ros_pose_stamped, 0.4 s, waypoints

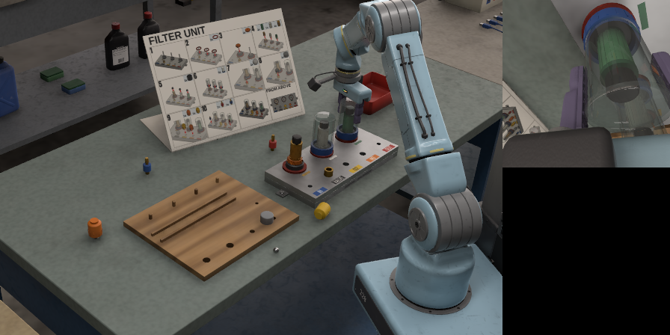R 27 -577 952, 1 0 -100, -29 96 0, 52. Base. Camera 802 1040 1918, -26 -80 -55, -96 29 4
pose: {position: {x: 0.0272, y: -0.5773, z: 0.9515}, orientation: {x: -0.146, y: 0.989, z: 0.000, w: 0.005}}
gripper: {position: 0.0521}
base: {forward: 0.0000, left: 0.0000, turn_left: 0.000}

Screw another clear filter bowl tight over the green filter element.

pose: {position: {x: 0.0043, y: -0.5735, z: 0.9514}, orientation: {x: 0.297, y: 0.955, z: -0.003, w: -0.002}}
gripper: {position: 0.0441}
base: {forward: -0.0002, left: -0.0001, turn_left: 0.000}
